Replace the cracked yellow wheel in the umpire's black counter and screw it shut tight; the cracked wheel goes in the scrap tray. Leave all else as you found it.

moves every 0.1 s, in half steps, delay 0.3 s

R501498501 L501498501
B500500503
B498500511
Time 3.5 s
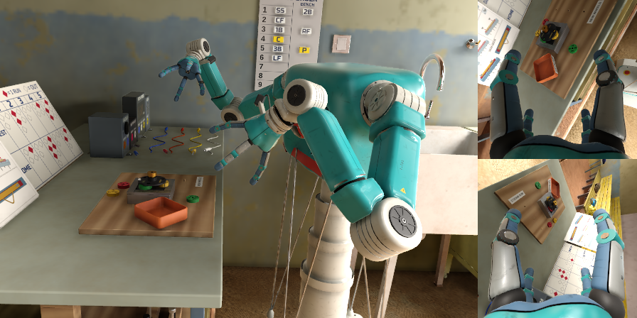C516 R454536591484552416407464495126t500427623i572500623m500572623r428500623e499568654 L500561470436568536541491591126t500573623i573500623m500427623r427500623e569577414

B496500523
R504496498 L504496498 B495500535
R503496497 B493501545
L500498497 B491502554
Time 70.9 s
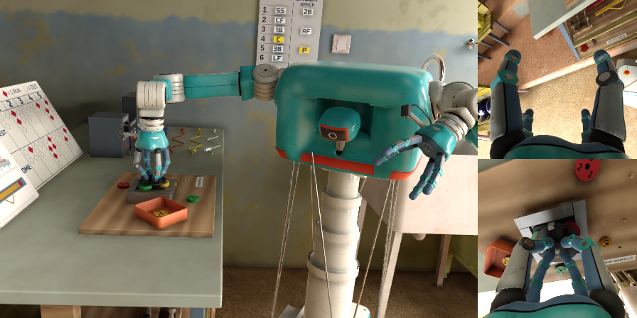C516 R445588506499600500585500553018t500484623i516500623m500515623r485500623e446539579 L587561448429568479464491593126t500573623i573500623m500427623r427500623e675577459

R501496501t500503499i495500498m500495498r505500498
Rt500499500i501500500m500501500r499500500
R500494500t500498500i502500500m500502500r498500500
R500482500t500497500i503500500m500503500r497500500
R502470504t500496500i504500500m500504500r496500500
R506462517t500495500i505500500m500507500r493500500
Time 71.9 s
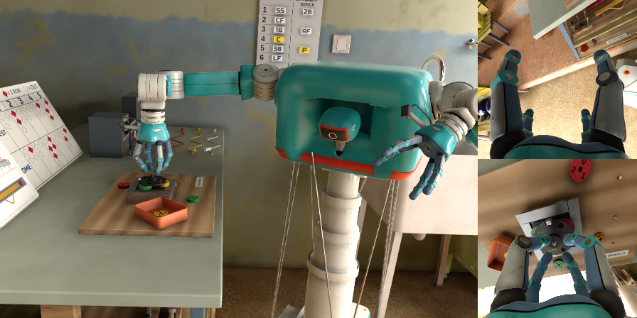C516 R447581510499600500585500553033t500476624i523500623m500522623r477500624e445535582 L587561448429568479464491593126t500573623i573500623m500427623r427500623e675577459

R535534585500488497500
R520536552501490499500
R509534522500492500500
R503520506
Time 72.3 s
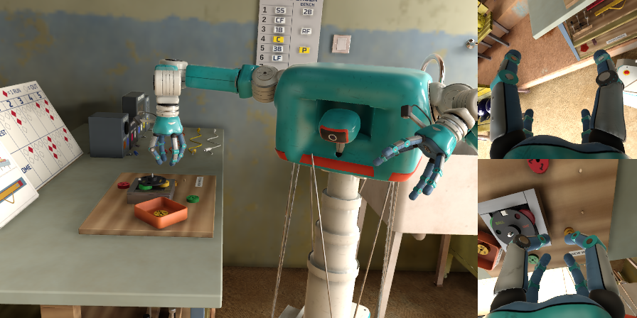C516 R454584528500600500581500558035t500476623i524500623m500524624r475500624e447527600 L587561449429568479464491593126t500573623i573500623m500427623r427500623e675578458

hold
hold
hold
hold
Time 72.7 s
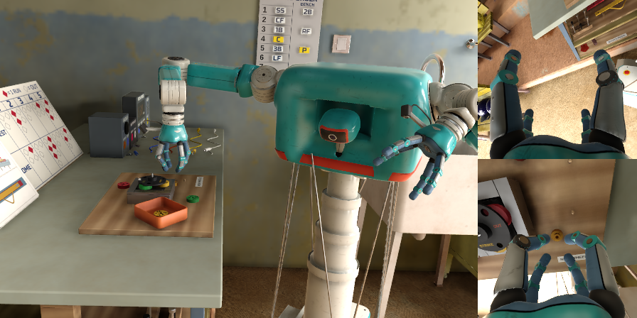C516 R455589531500600500579500561035t500476623i524500623m500524624r475500624e447528603 L587561448429568479464491593126t500573623i573500623m500427623r427500623e675578458

hold
R501498499
B500500499
L499498501 B500500498
R500498500500498500500 L497498500 B500500496
R501498499 L496496502500502500500 B501500494
L496496502 B501500493
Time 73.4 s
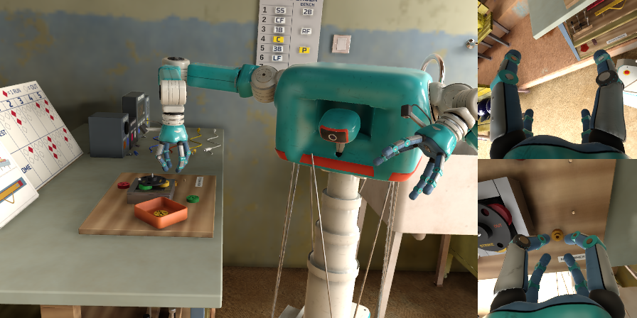C516 R455589531500600500579500561035t500476623i524500623m500524624r475500624e447528603 L587561448430568479464491593126t500573623i573500623m500427623r427500623e675578458

R503496500 L494498503 B501500492
R503496497500498500500 B500499491
R504498493 L497496503500502500500 B500499490
R504498490500498500500 L497496503 B501499490
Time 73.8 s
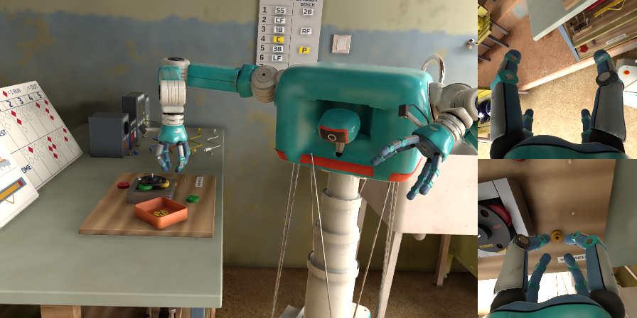C516 R455589532500600500579500561035t500476623i524500623m500524624r475500624e448528604 L584561448429568481466491593126t500573623i573500623m500427623r427500623e672577456

R503496489500496500500 L496498502 B502498489
R504498487500496500500 L496498502 B501498488
R505498486500496500500 L497496503 B501497487
R505496486500496500500 L499496504 B501497487
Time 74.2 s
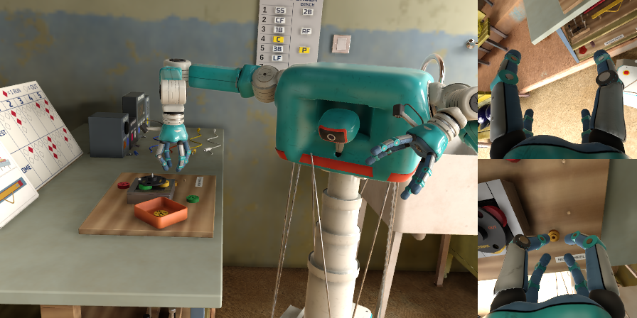C516 R455589533500600500580500560035t500476623i524500623m500524624r475500624e449530605 L580561448429568483469491595126t500573623i573500623m500427623r427500623e668577453

R504498482500496500500 L496498502 B501496486
R505498480500494500500 L496498502500502500500 B501496485
R507498481499494501500 L496496504 B502495484
R507498479499494501500 L496498504 B502494484
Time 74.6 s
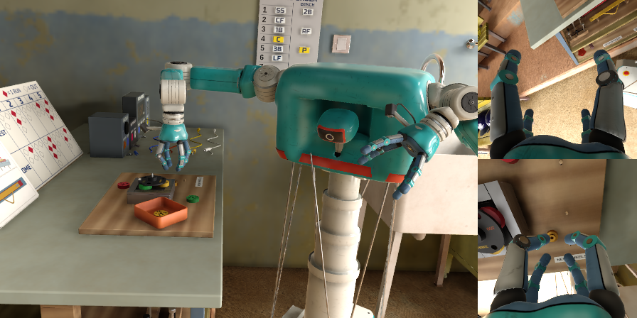C516 R455589534500600501580499560035t500476623i524500623m500524624r475500624e450532606 L575561448428568486472491596126t500573623i573500623m500427623r427500623e663577448

R506498476500494500500 L497498503 B502494484
R508496474500494500500 L499498504 B502493483
R506496476500494500500 L497496506 B502492482
R505498474500494500500 L496498504 B503492481
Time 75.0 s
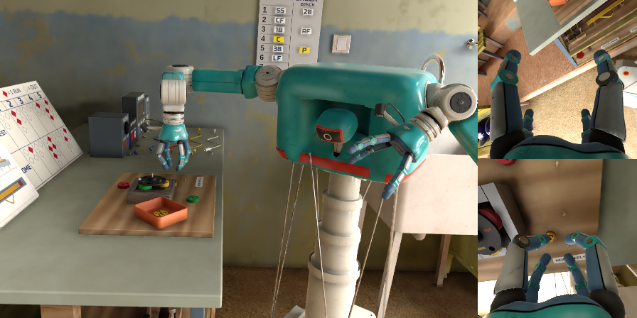C516 R455589535500600500581500559035t500476623i524500623m500524624r475500624e451535607 L569562448427568490478491597126t500573623i573500623m500427623r427500623e657577444

R506498476500492500500 L496498504500502500500 B503491480
R508498472500492500500 L494498503 B503490481
R509496467499492501500 L497496503 B502489480
R508496469499492501500 L499496504 B502488480
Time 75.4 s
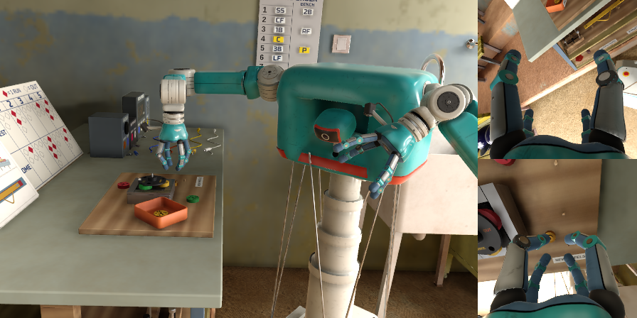C516 R455589536500600501581500558035t500476623i524500623m500524624r475500624e453538608 L562561450427568495484491598126t500573623i573500623m500427623r427500623e649577438

R509496470500492500500 L497496506 B503488478
R508498472500492500500 L494498506 B503487477
R506500464500492500500 L494498503 B502486480
R509498462500490500500 L500498503 B502485478
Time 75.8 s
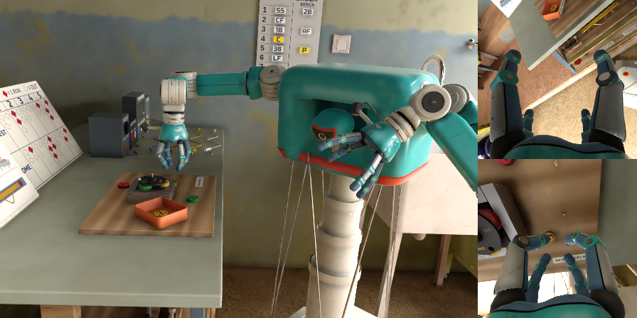C516 R455589537500600500581500558035t500476623i524500623m500524624r475500624e455540609 L554561451427568500491491599126t500573623i573500623m500427623r427500623e639577433

R512496467500490500500 L500496506 B503484476
R510496469500492500500 L496498507 B503483477
R506500462500490500500 B502482480
R510496457499490501500 B502482478
